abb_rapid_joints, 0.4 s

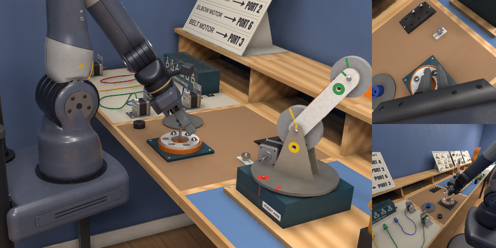R joints 3 7 138 -75 19 -78, 344 -87 71, 46 -34 -82, -59 -81 1, 14. Torso joints 425. Camera -447 -1011 573, 60 71 -38, 77 -63 3
MoveAbsJ [3.4,6.6,137.9,-74.7,18.9,-78.4], vmax, fine, tool0;
g_MoveTo 14.0;
Set_torso [425.0];

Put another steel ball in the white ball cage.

MoveAbsJ [3.1,8.9,139.8,-84.8,17.9,-67.1], vmax, fine, tool0;
g_MoveTo 8.0;
